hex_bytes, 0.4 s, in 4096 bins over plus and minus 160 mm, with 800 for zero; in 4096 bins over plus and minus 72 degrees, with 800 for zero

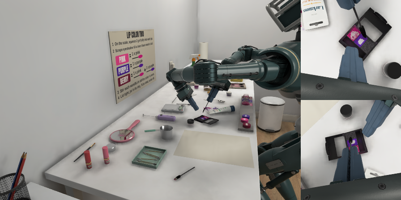R 289 358 1010, -53 76 -38, -59 0 81, 2. L 218 402 1013, 53 82 -20, -36 1 -93, 0. Base. Camera 458, -2 32 95, 100 5 0

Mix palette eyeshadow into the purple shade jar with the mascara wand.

74F7F38C98017FC813FFF7EE82099B7F57FE7F8FFF800800800
